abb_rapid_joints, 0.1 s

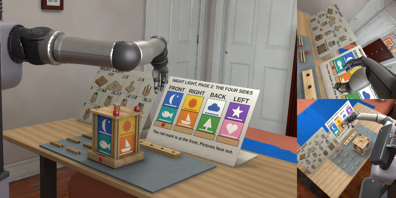R joints 112 97 71 101 -93 -55 2, 458 -432 245, 2 1 -100, 100 4 2, 42, tips 13 12 105, 20 66 106, 6 67 106, -8 34 55. Torso joints 825. Base. Camera -1083 -877 526, 94 29 -20, 31 -95 4
MoveAbsJ [111.8,97.3,70.9,100.9,-93.1,-55.0,1.8], vmax, fine, tool0;
g_MoveTo 42.1;
Set_thumb [12.6,12.0,104.6];
Set_index [20.0,66.3,105.7];
Set_middle [5.6,67.1,105.8];
Set_ring [-8.2,34.0,55.4];
Set_torso [824.6];
Set_base [0.0,0.0,0.0];

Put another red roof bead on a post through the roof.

MoveAbsJ [110.6,94.3,67.1,98.2,-80.8,-51.3,-17.8], vmax, fine, tool0;
g_MoveTo 42.0;
Set_thumb [12.7,12.0,104.6];
Set_index [20.0,66.4,105.7];
Set_ring [-8.2,34.0,55.5];
